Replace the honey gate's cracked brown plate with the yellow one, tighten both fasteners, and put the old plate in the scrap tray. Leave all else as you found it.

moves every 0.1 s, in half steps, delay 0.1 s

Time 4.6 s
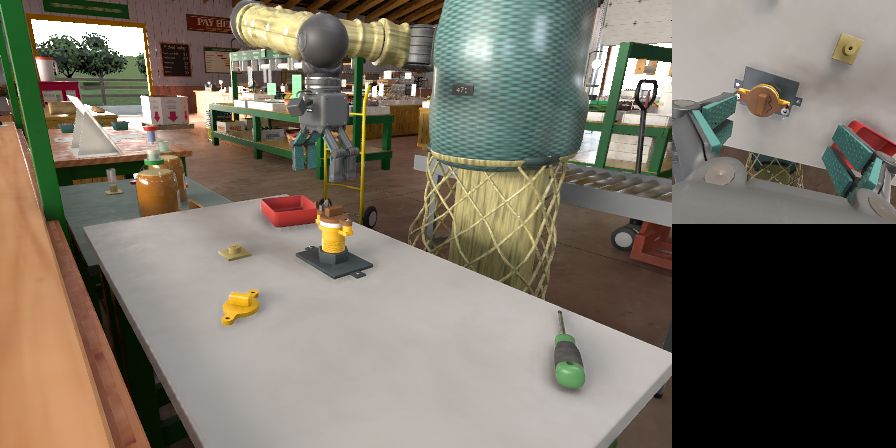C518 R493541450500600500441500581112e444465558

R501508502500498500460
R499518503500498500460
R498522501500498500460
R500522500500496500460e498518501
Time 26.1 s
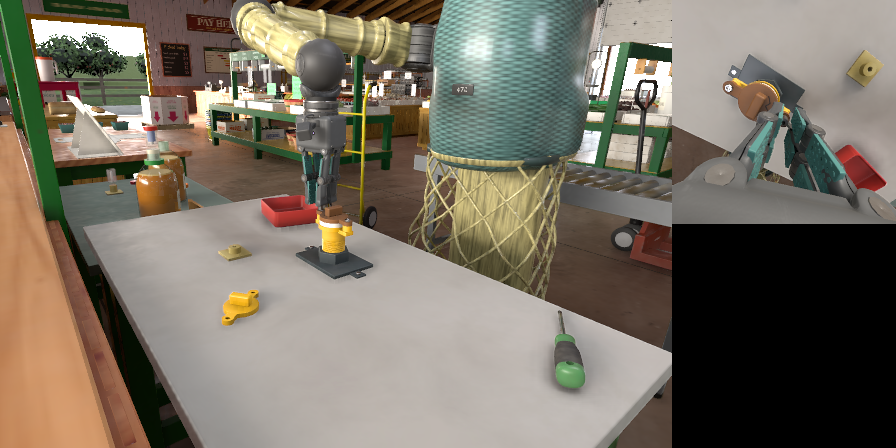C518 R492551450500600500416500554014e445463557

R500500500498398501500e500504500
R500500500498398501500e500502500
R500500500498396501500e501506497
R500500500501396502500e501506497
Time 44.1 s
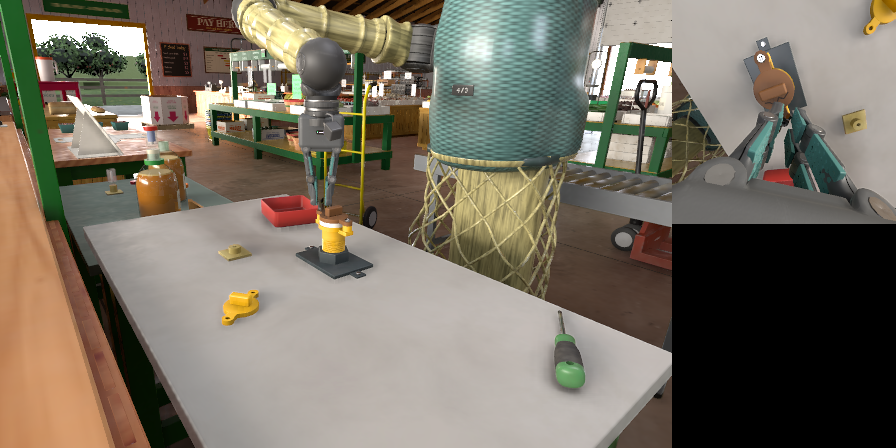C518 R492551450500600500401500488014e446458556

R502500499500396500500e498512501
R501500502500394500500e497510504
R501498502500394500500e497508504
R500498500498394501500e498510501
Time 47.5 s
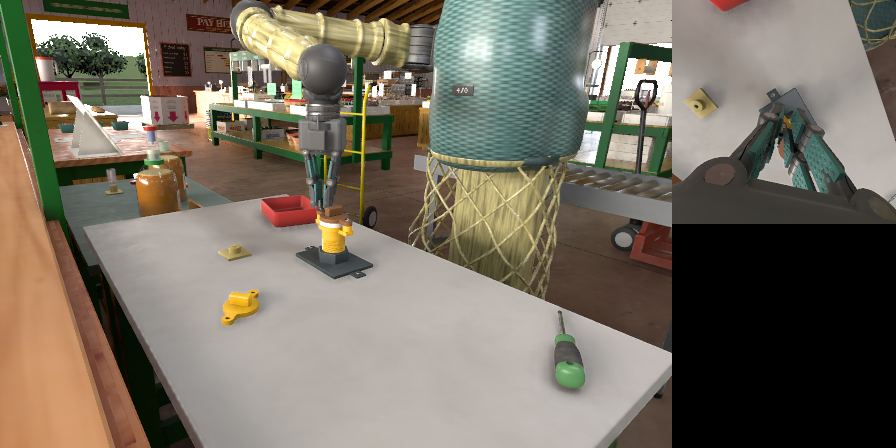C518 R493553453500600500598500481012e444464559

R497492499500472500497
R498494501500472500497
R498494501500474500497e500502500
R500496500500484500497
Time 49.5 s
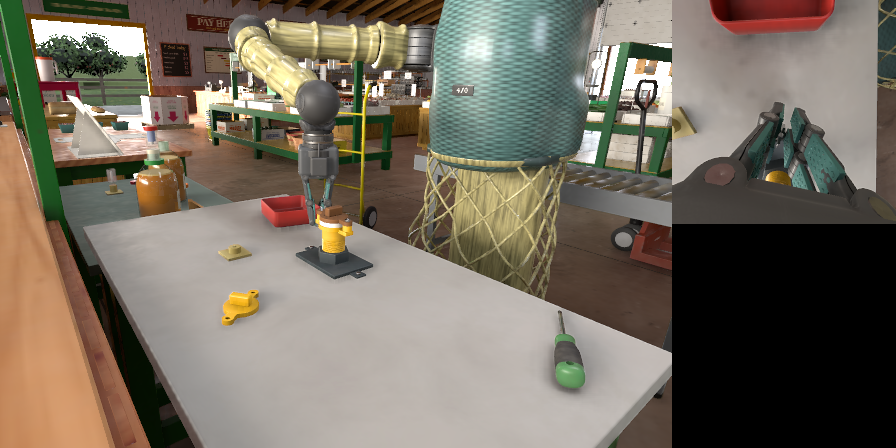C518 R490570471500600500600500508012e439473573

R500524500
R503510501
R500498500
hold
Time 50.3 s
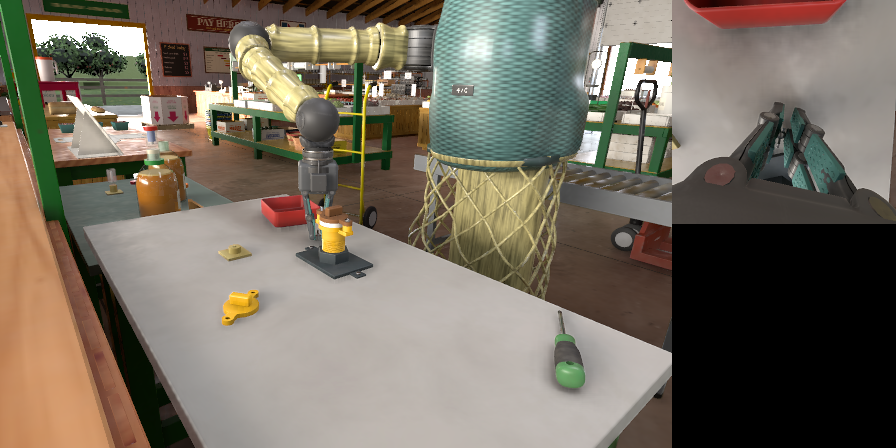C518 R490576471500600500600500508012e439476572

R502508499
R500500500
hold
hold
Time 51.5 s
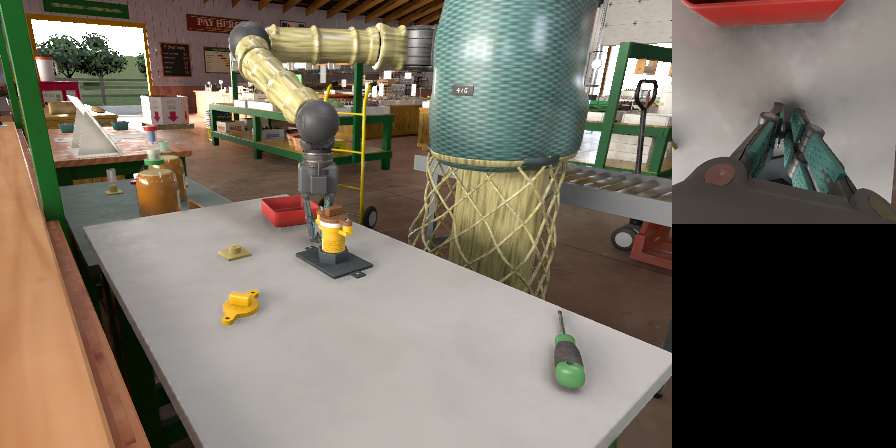C518 R490577471500600500600500508012e439476572

R502500499
hold
hold
hold
R500488500
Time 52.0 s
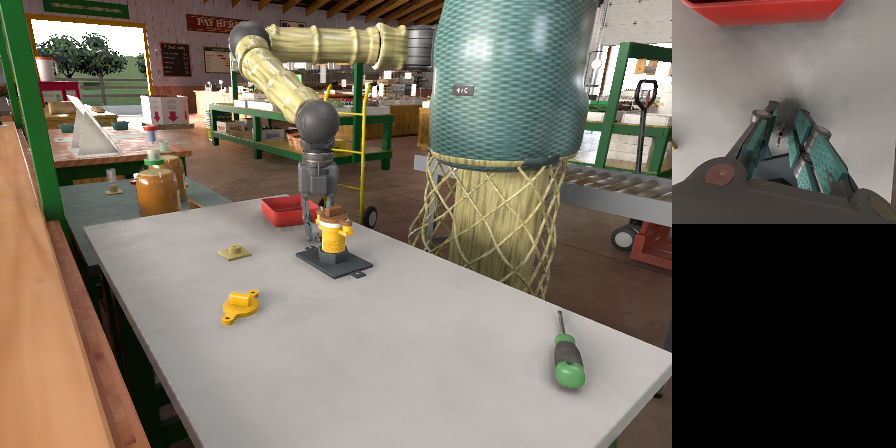C518 R490577471500600500600500508024e439476572

R500474500
R500468500
R500470500500502500500e496488505
R495470496500512500500e498488508
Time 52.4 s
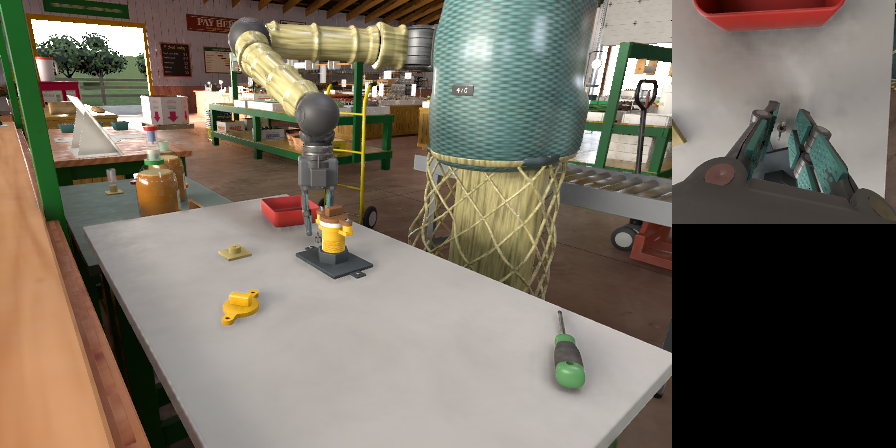C518 R490573471500600500600500508024e439473572

R488472491497528499503e497490511
R477480483494548501500e496496514
R468492479492564502503e497500511
R463496477490576503500e497504511
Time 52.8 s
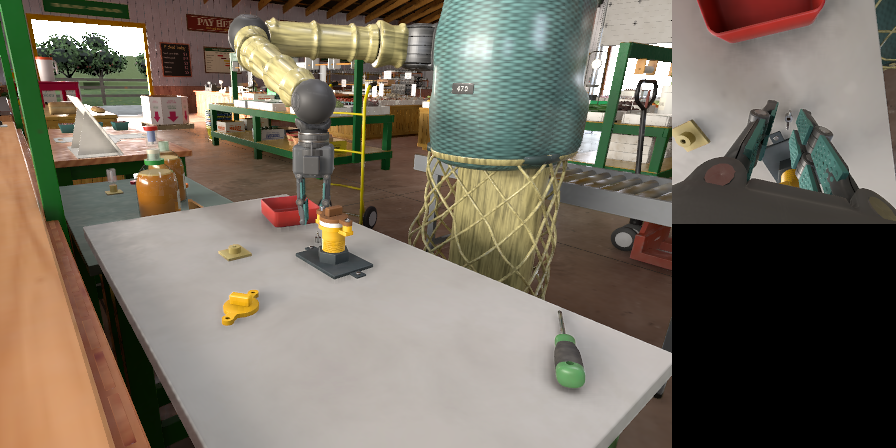C518 R487567469499600497599500487027e438471574

R460494476489582506503e499500503
R462496480490584507500e502502495
R464494481490586507503e503500489
R464496481493588508500e504500482
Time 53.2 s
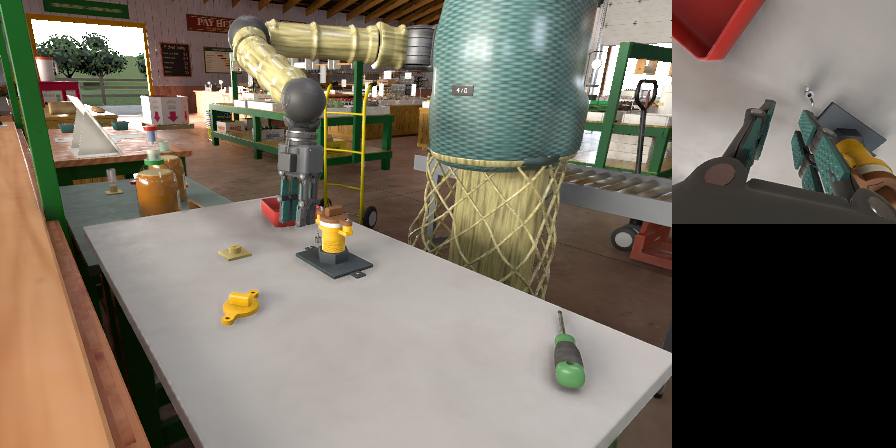C518 R478566465492599492575501434033e438472575

R465496482494588510503e508500473
R469496480496586514500e511500462
R471496484499588514503e512508459
R472488481500588513500e516496450
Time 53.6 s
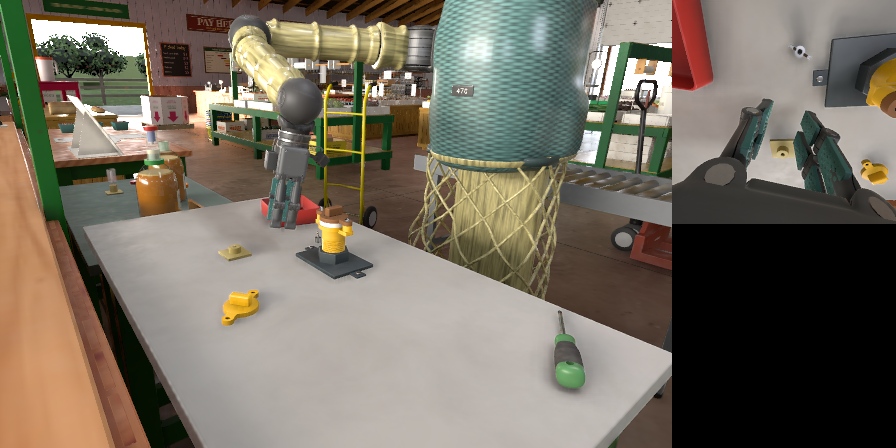C518 R471566461481598497519500402040e440472569

R474496482501588511503e520500444
R478498480504590511500e522510440
R477494478506590511503e521512443
R479496477508590511500e524514439
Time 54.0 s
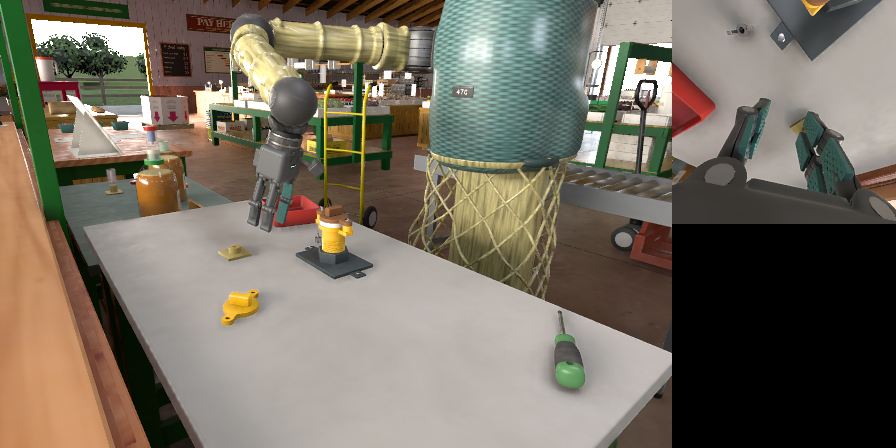C518 R465564457475596513454500411046e443473559

R478496476510590510503e527512440
R480496472511590508500e528520446
R479494470512592505503e528522451
R480496472513592502500e528524451
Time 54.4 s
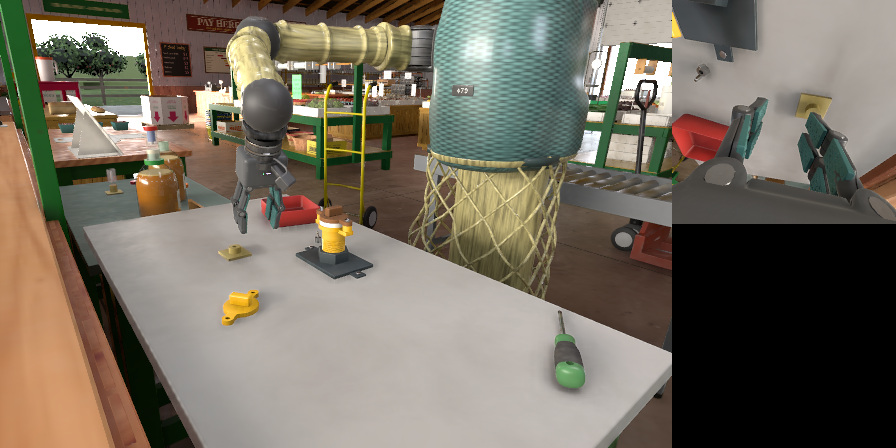C518 R460563451486593534408500460052e449477546

R479498470513590502500e527520458
R480496468512588500500
R480496468510584497504
R481500469509576495500e517530477
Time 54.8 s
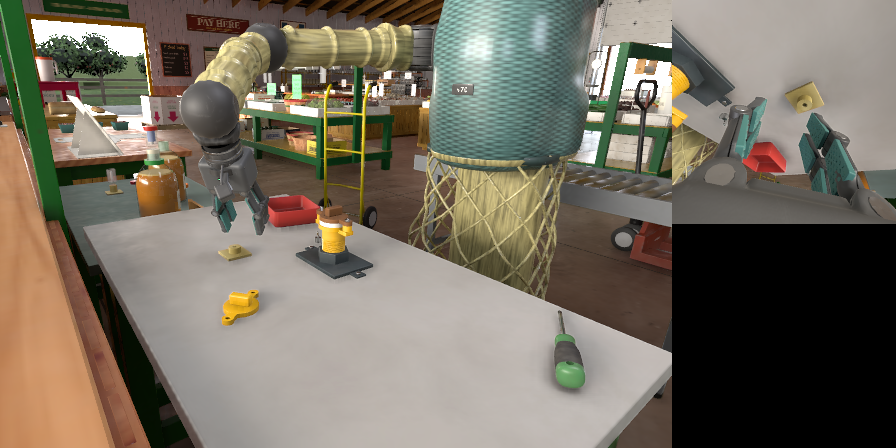C518 R455562445513589544404500528055e455481536

R480498472509570495500e514526483
R484500475507562496500e509524491
R486498478504552495500
R489500483503540496500
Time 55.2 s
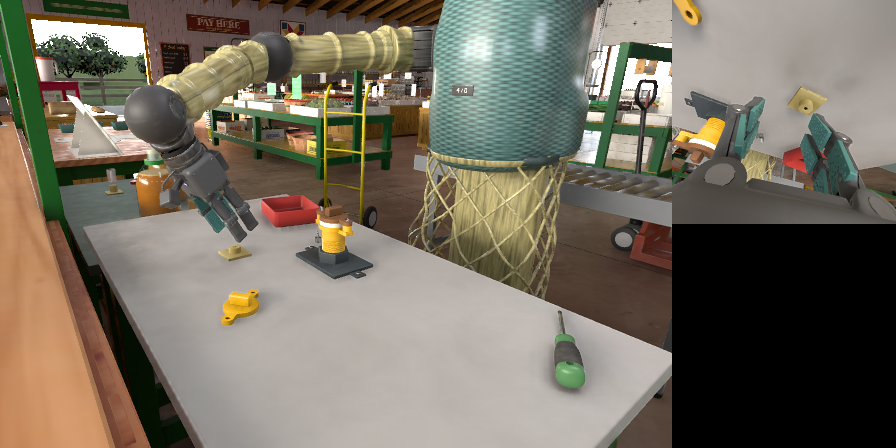C518 R451562438538585536431500573059e458487532

R491498487501530497500
R496500493502516499500
R497500499500506500500
hold
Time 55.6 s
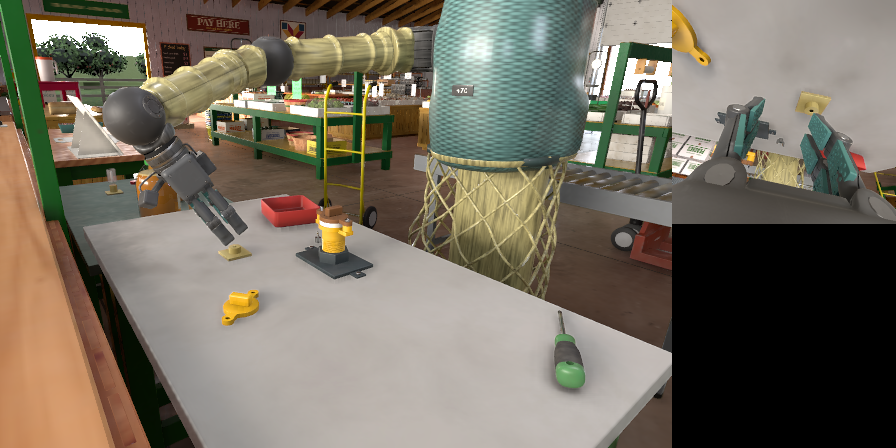C518 R449562436547584528450500587059e458489532

hold
hold
B500500507
B500500519
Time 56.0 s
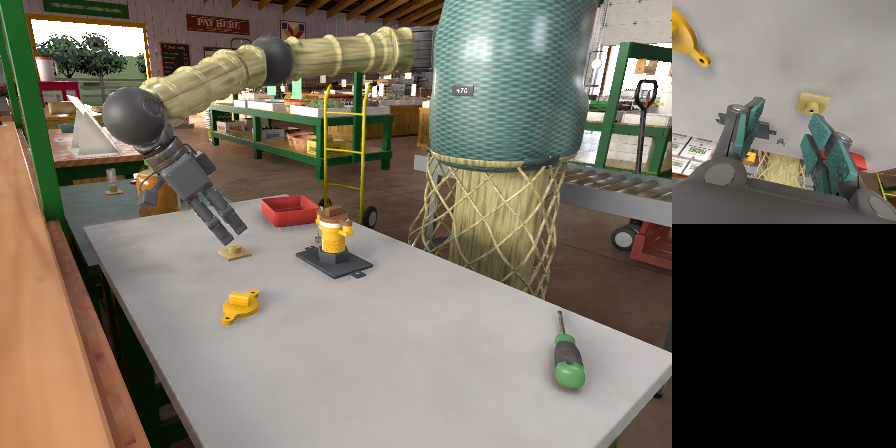C518 R449562436547584527451500587059e458488532

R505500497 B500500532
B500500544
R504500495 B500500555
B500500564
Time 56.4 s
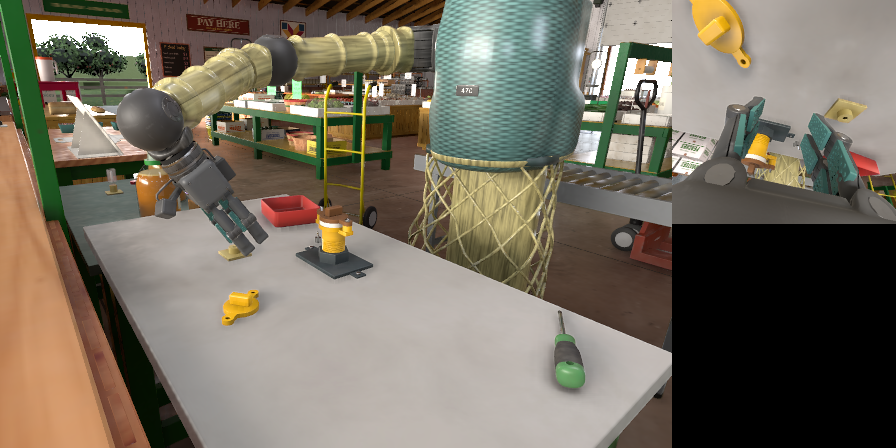C518 R463562421545584531443500582059e463489518

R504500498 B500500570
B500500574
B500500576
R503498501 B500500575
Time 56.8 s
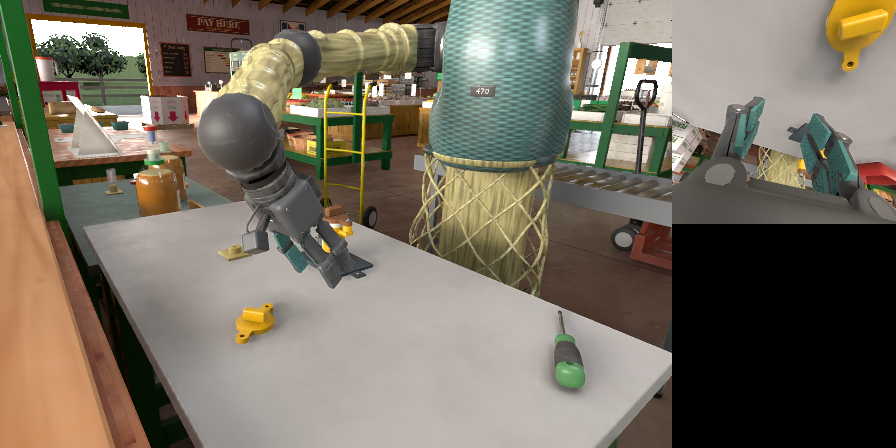C518 R499562393538584540427500569059e479489488

B500500571
B500500565
R498500501 B500500556
B500500546
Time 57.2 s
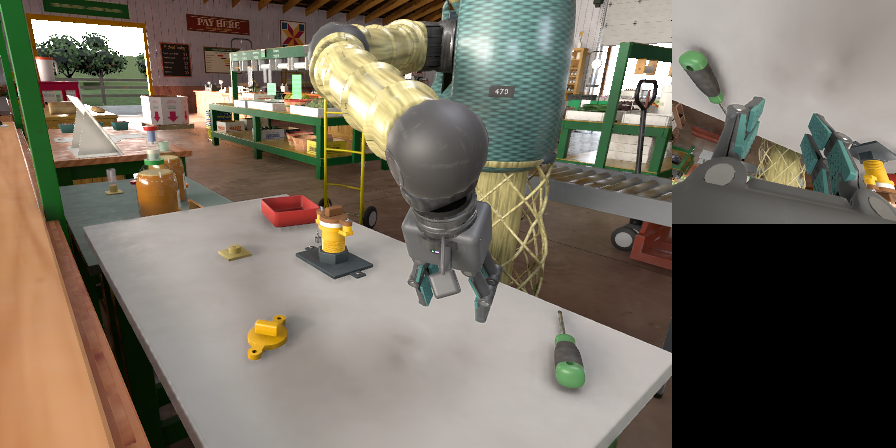C518 R541562372528584547414500552059e502488461

R496500502 B500500535
B500500522
R496498502
R494498501
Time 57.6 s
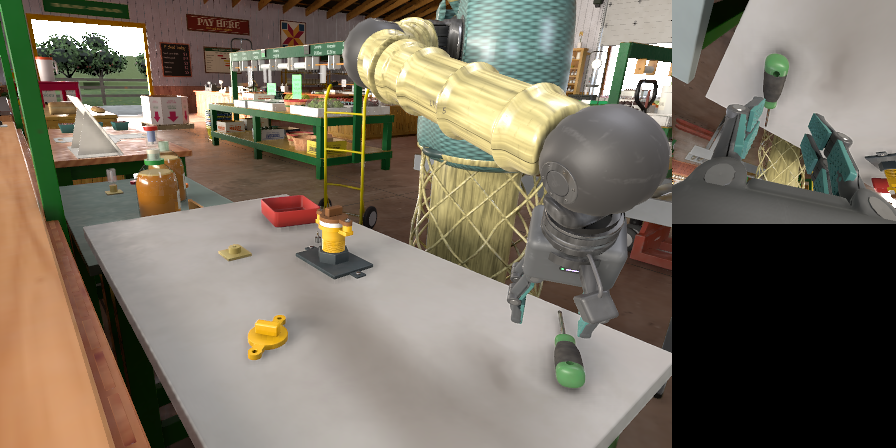C518 R564562365523584550409500542059e516488449

hold
hold
hold
hold
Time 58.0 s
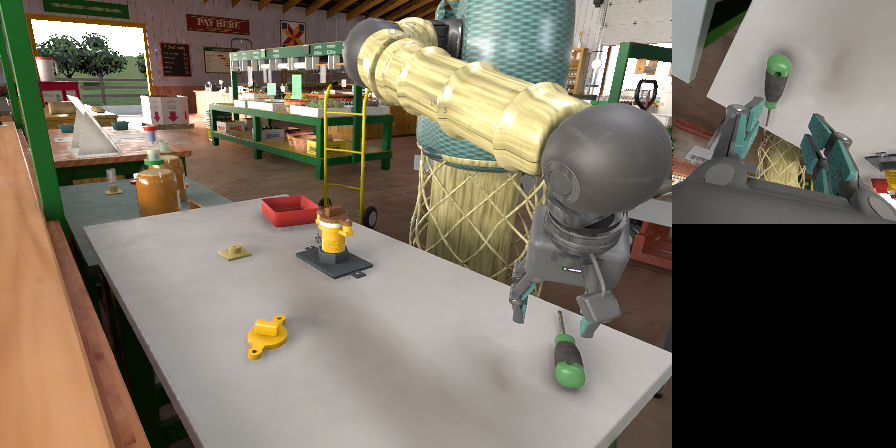C518 R564562365523584549409500542059e515488449

hold
hold
hold
R504500500
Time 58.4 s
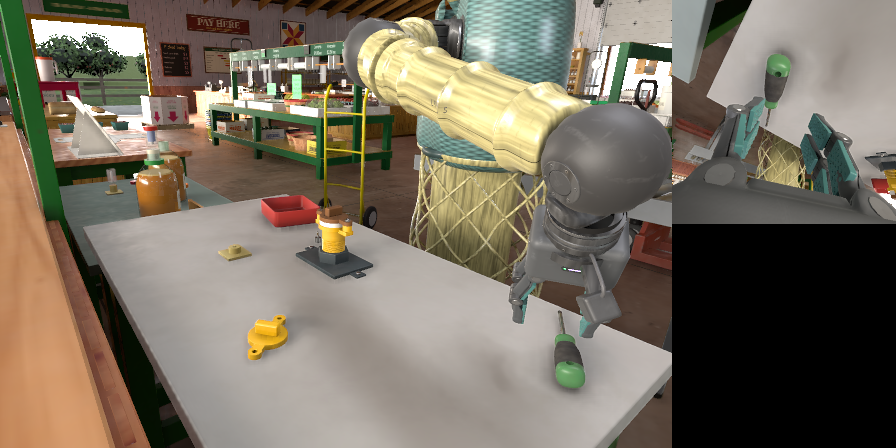C518 R564562365523584549409500542059e515488449

R523502492496498502500
R538510486495496503492
R533530489495496503500
R515550494496498502487
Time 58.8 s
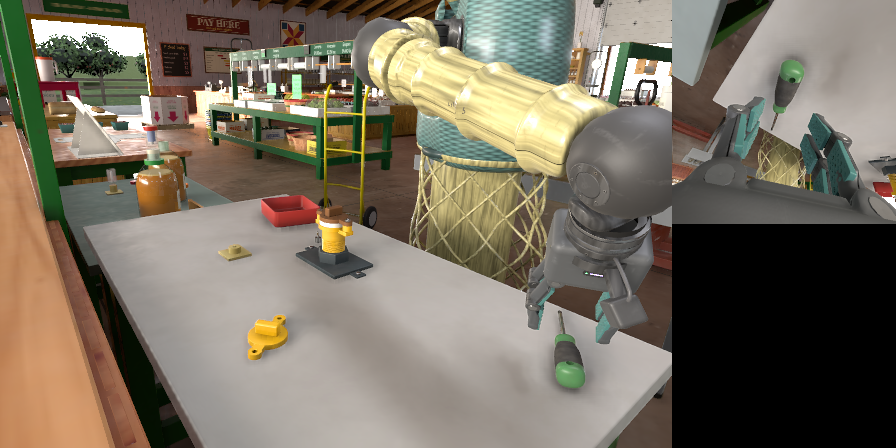C518 R569564363521585548409500540053e519488448

R502552499
R500542500e512528500
R500520500
R501506502
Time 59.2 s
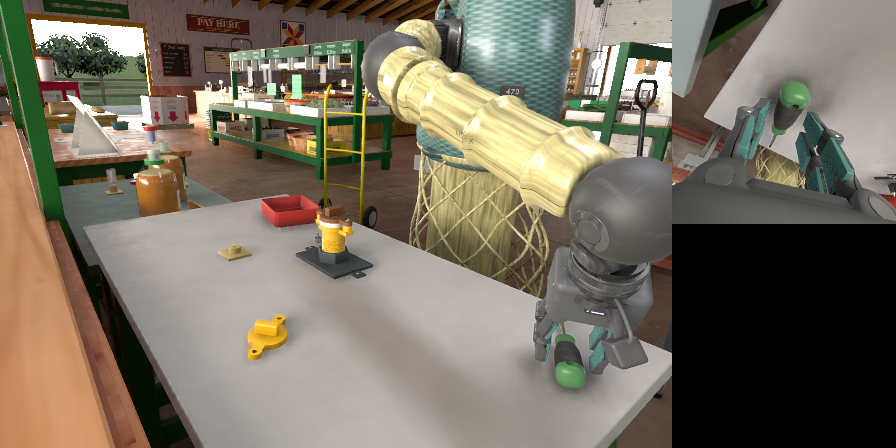C518 R570574363520586547408500540046e523494447

R500498500
hold
hold
R500504500
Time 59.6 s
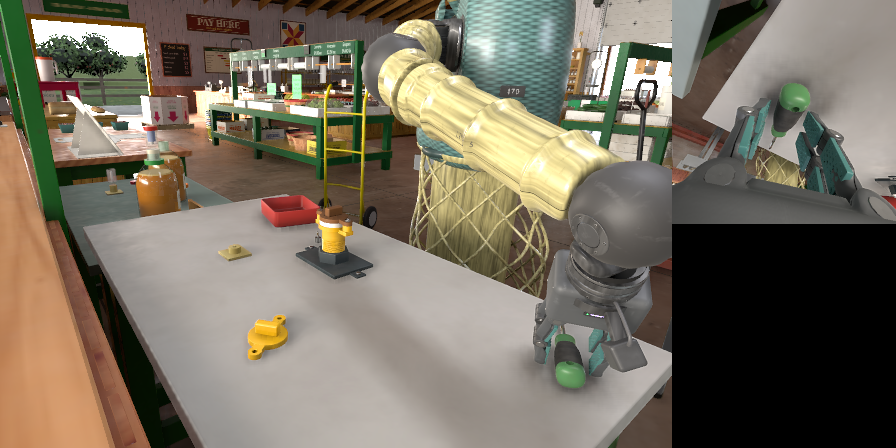C518 R570574363520586547408500540046e523494447

R500506500
R501510502
R500510500
R500510500
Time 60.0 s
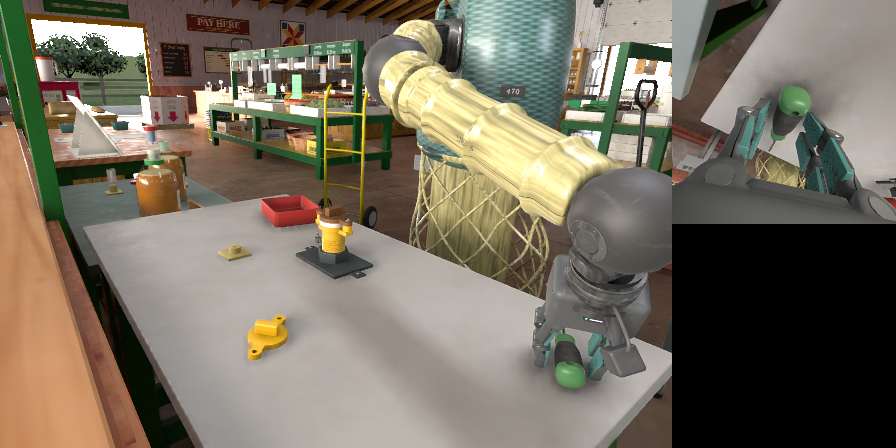C518 R570575363520586547408500540046e524495447

R500500500
hold
hold
hold
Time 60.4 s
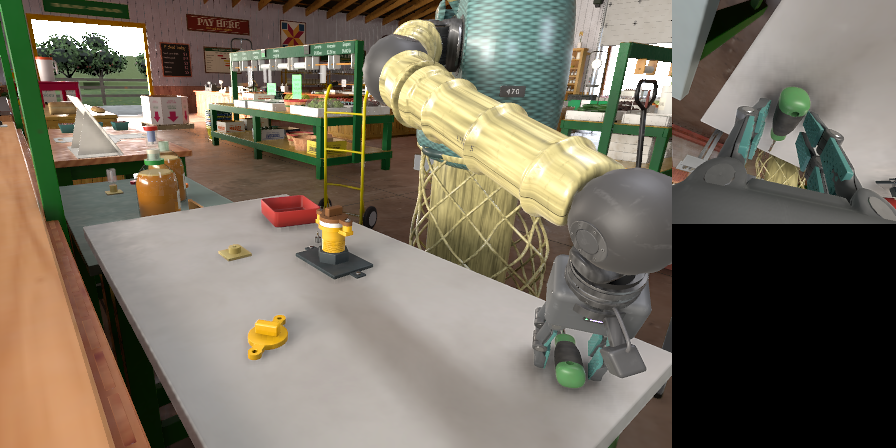C518 R570575363520586547408500540046e524495447

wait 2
R500498500
R500496500500500500490
R500496500500500500474
hold
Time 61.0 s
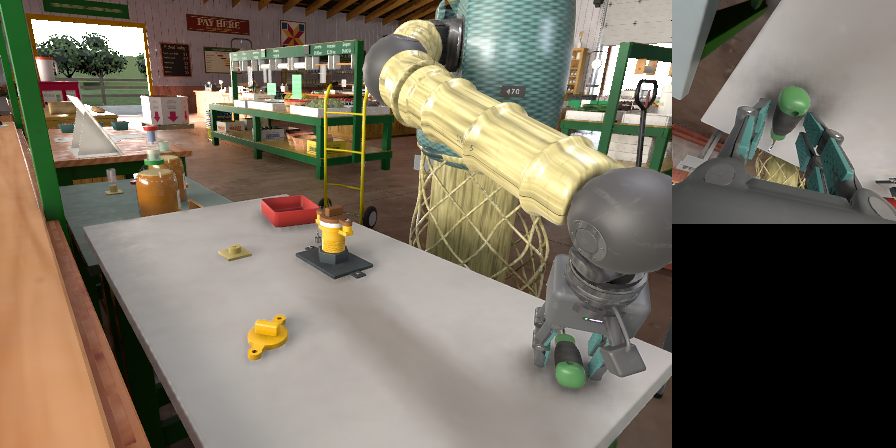C518 R570575363520586547408500540045e524495447

hold
hold
hold
R501484502
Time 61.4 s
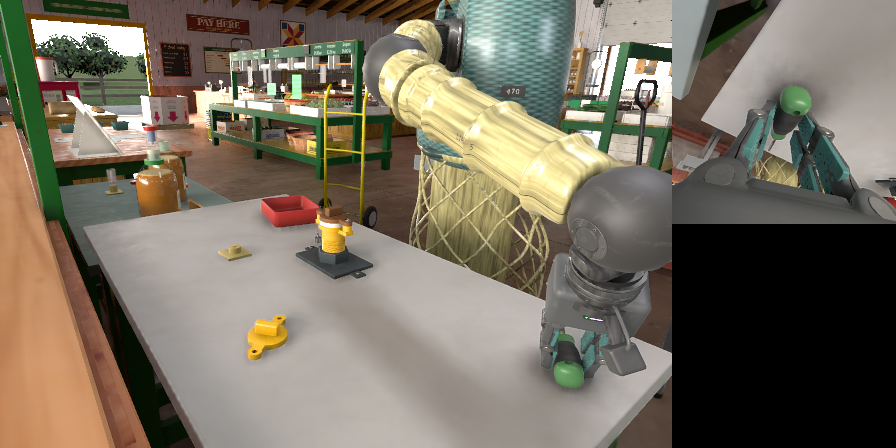C518 R570575363520586547408500540030e524495447

R500470500
R500462500
R501464502
R497462504496502502500
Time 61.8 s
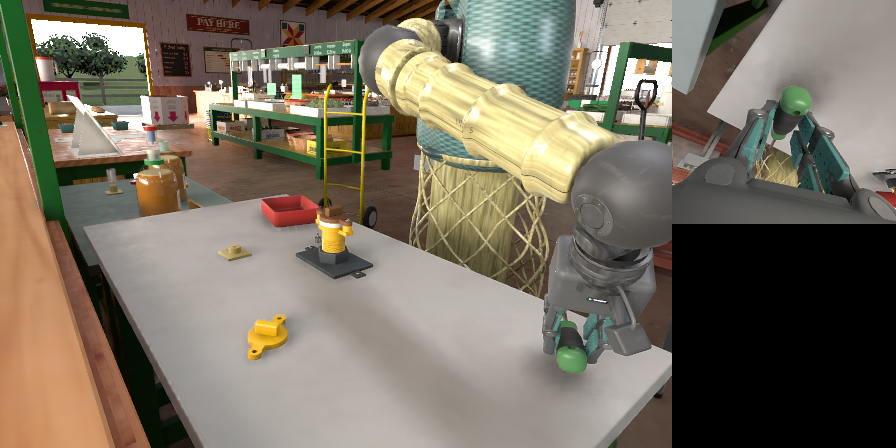C518 R569569363520586547408500540030e522491447

R491460509489506504500e439470517
R480464518480510509500e410462531
R471466522474512512500
R467466527469514514500
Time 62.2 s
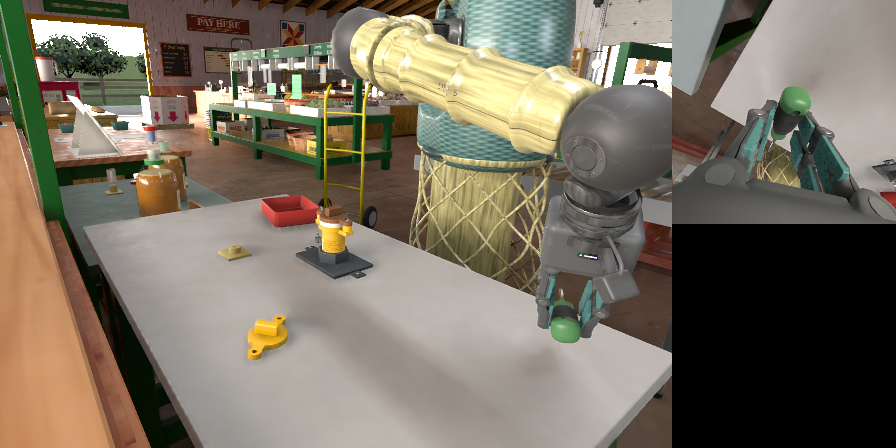C518 R566562365517592536411499545030e510484451

R466466530467516518500
R467464532467516518500
R465464533468516520500e431444544
R464466531469516522500e442446543
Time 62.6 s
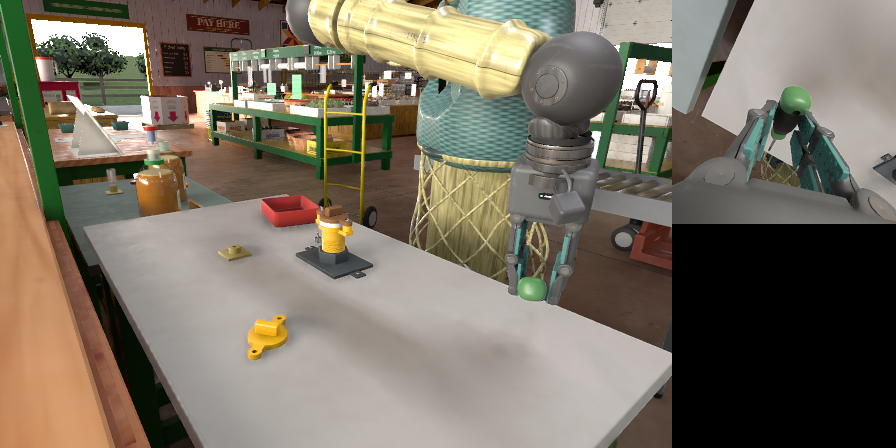C518 R559555372507599510416500555030e490470461

R463470529469516523500e453448539
R463470529470516525500e464452533
R463472529470516525500
R461474528472516524500
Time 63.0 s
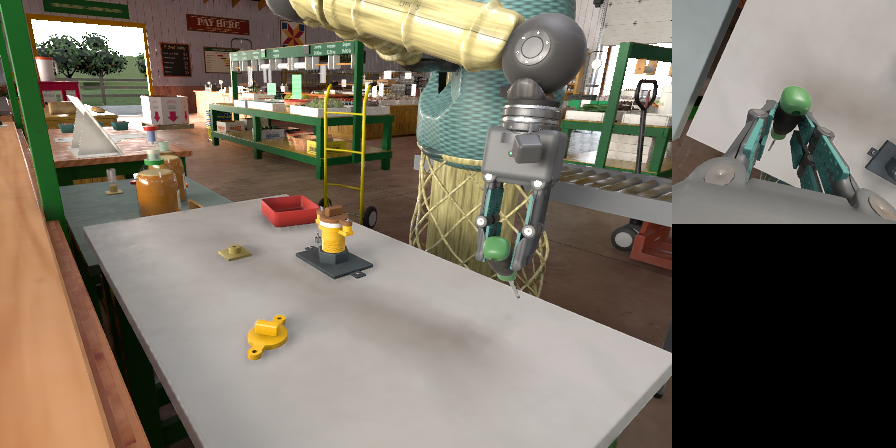C518 R551548378489598487424500564030e479459470

R461476528473518526500
R459476529472518529500e491466516
R459476529473516530500e495472512
R459478529476516531500e501474506
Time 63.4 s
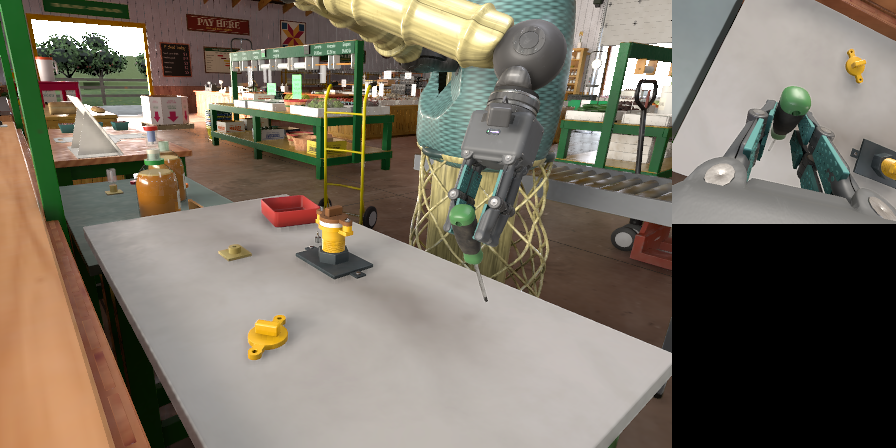C518 R542543385467589469432501573030e475450475

R458478527476516531500e507476501
R460482526478516530500e511482496
R462482526480516529500e514486492
R465486524485514526500
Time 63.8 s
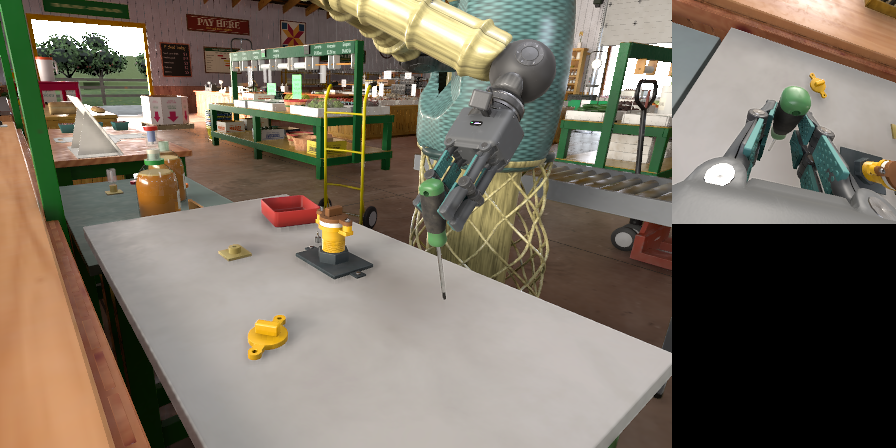C518 R533539390445573459441501581030e475445476

R469488519487512523500
R475490513490510519500
R483492511492508515500
R492494507496504509500
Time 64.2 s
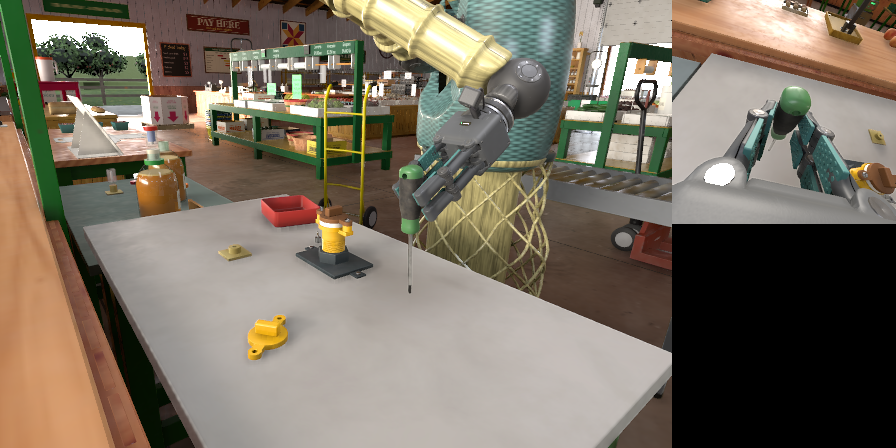C518 R526536394432559457447500585030e477443475

hold
hold
hold
B500500496
R500500500498500501500 B500500484
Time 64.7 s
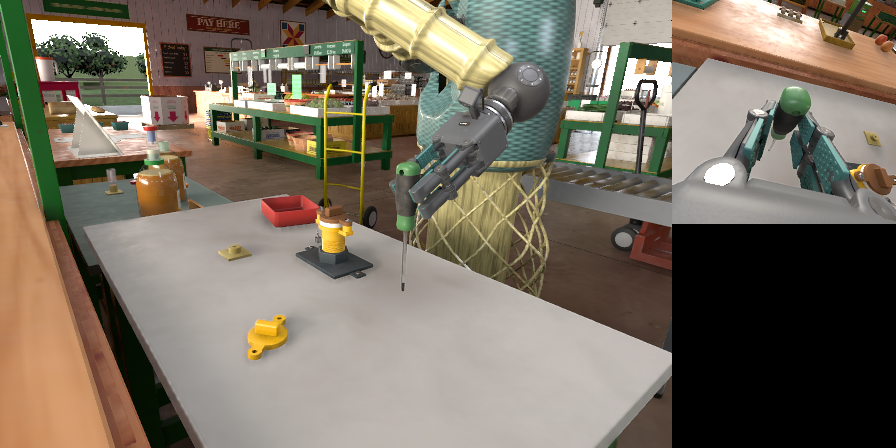C518 R526536395430557458448500586030e478443474

B500500467
R496498505 B500500451
B500500440
R497498504 B500500435
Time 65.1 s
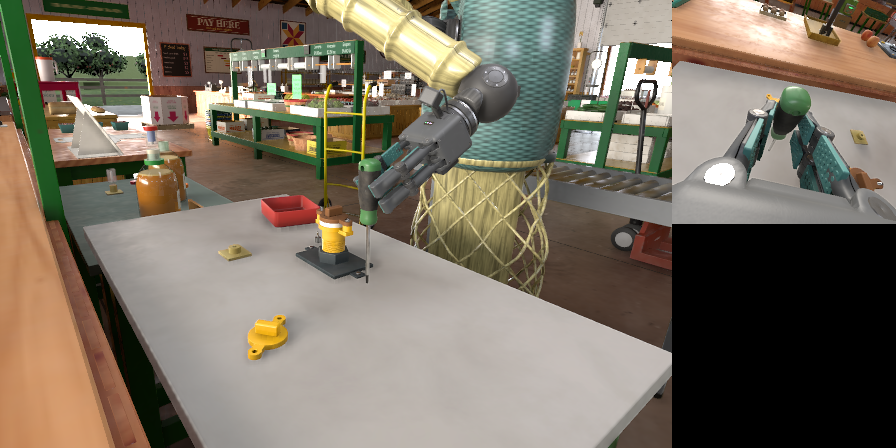C518 R509536404426557464456500590030e469443487

B500500433
B500500438
B500500447
B500500462
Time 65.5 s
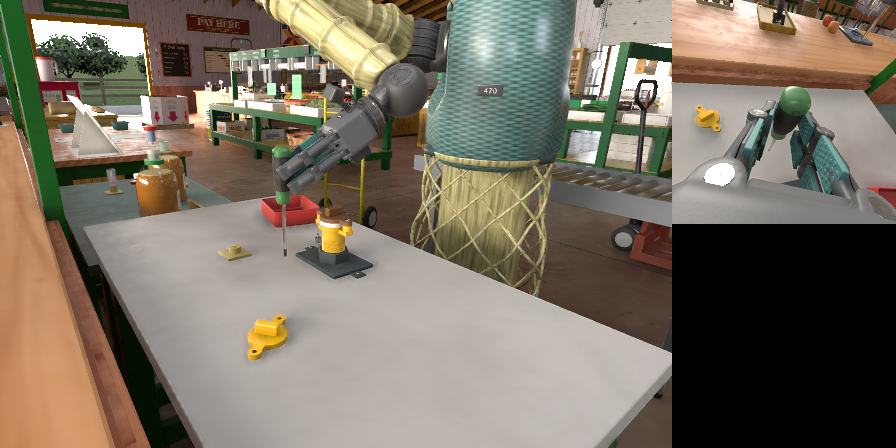C518 R477536428421557479474500597030e454443518

B500500479
R506498494
R506498494
hold
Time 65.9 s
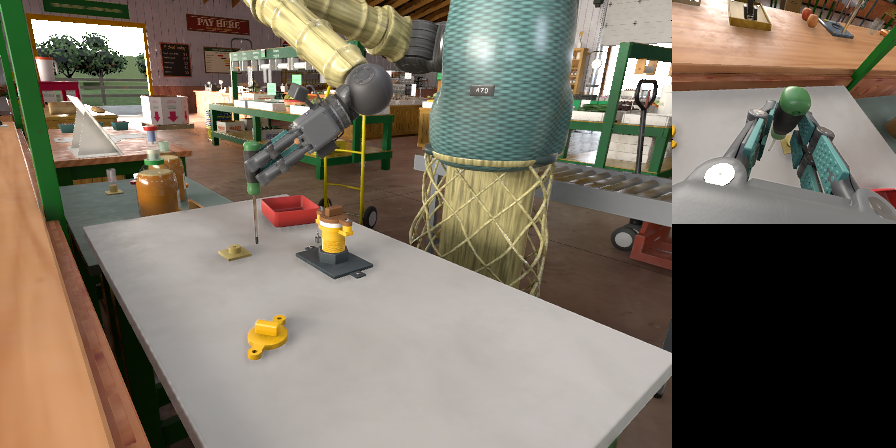C518 R466536439419557484481500598030e449443530

hold
hold
R491502509
R481504519
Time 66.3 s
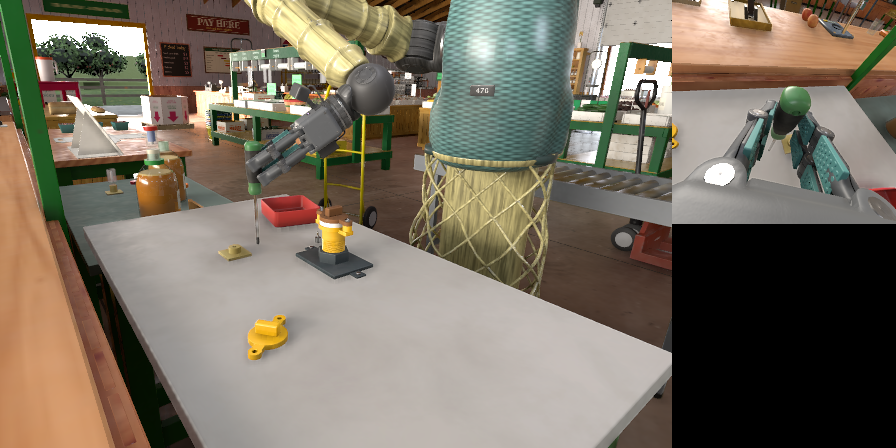C518 R467536439419557485481500598030e450443530

R475504525
R474504528
R476504527
R477504524e484506529
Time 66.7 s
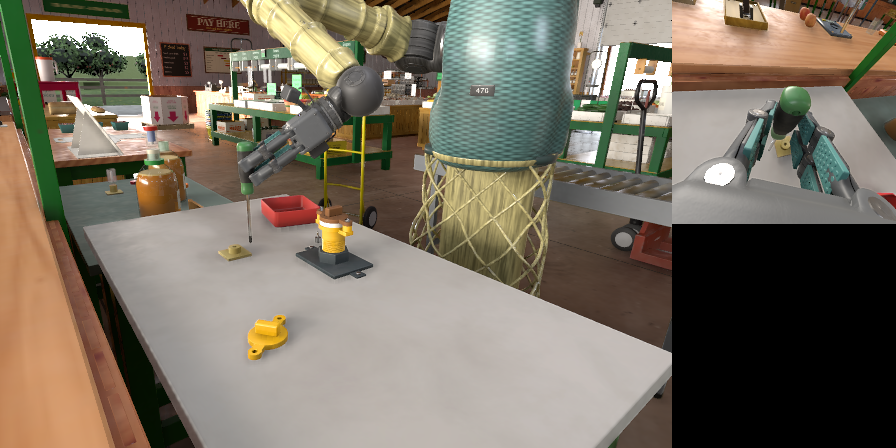C518 R462537443419557484481500598030e447442535

R477504524e484508529
R477506524e486508528
R477510521
R480514518
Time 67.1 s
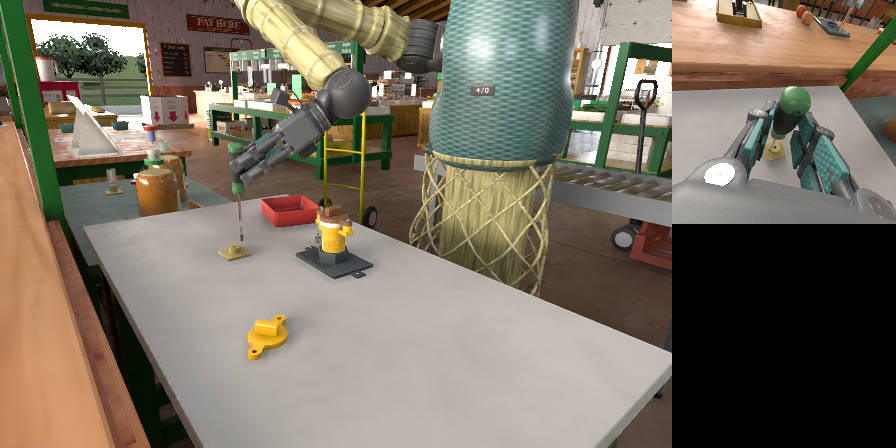C518 R456538449419557485481500598030e444443542

R487518509501502502500
R492520502
R498514496500500500500
hold
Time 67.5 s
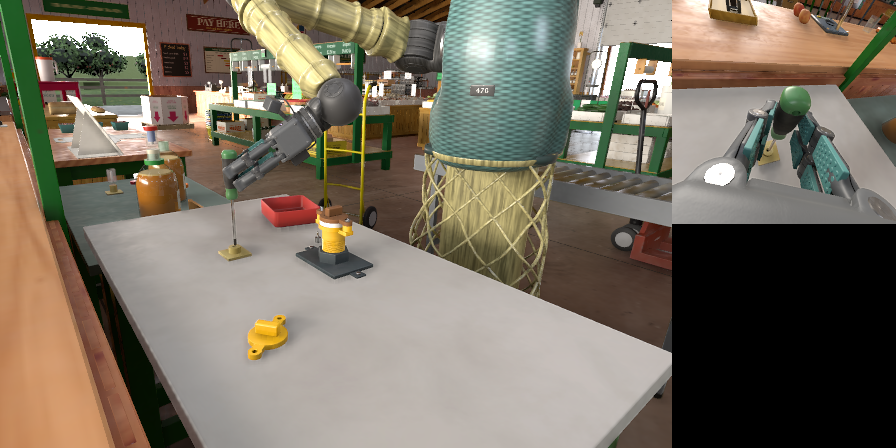C518 R453542451419556485482500598030e443445543

hold
hold
hold
hold
R502500499
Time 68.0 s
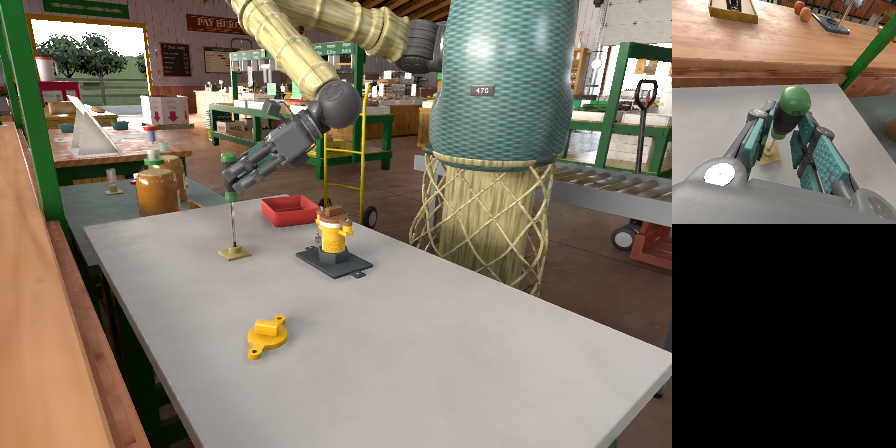C518 R453543451419557485482500598030e442445543

R502504499
R502506499
R502508499
R500508500
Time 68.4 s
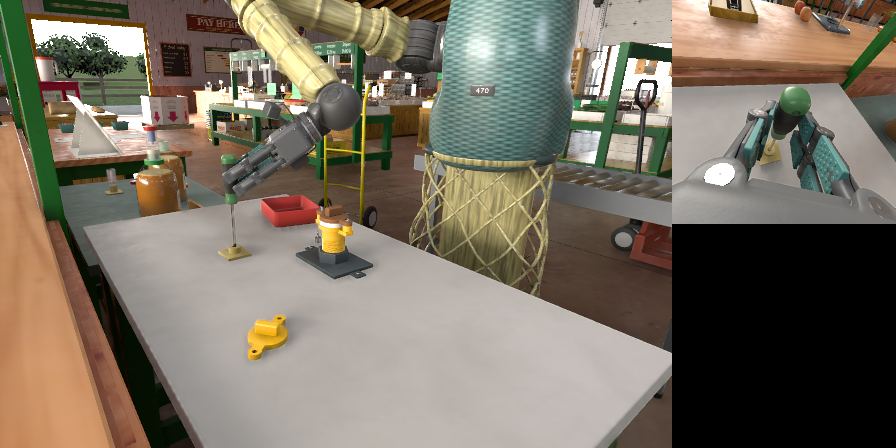C518 R453544450419557485482500598030e443446543

R501506502
R501506502
hold
R500500500
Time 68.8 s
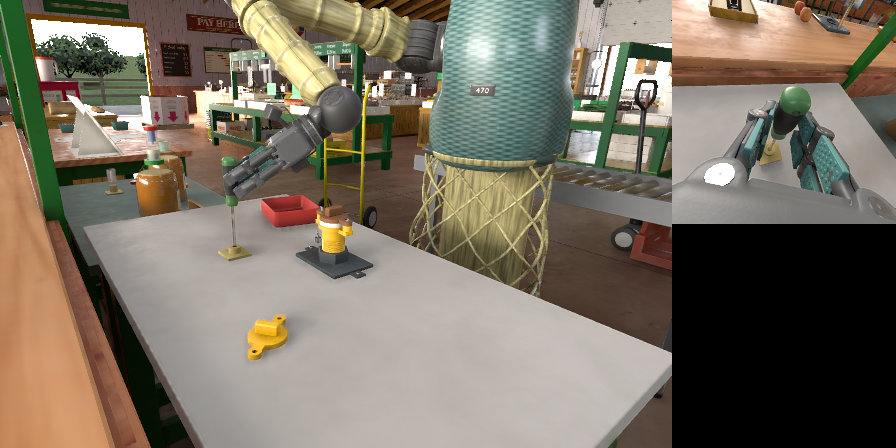C518 R453545451418556485482500598030e443447542

hold
hold
hold
hold
hold
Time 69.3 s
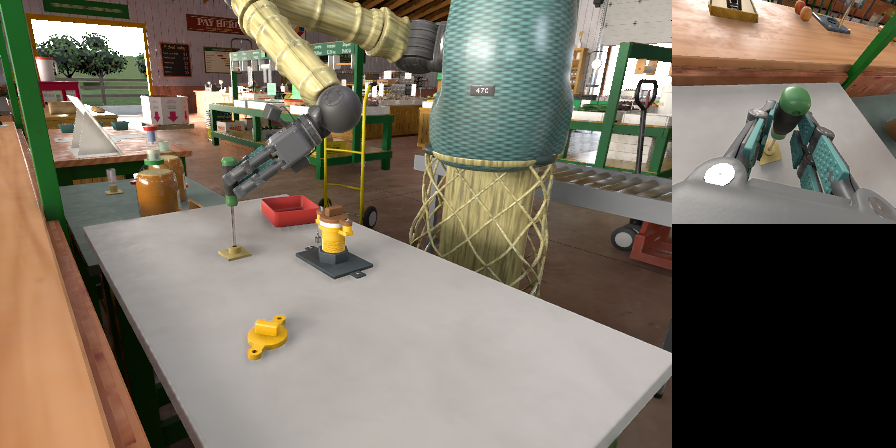C518 R453545451419556485482500598030e443446542

R511502503499500510500
R523504505497500520500
R530506504496500523500
R524506503497502520520
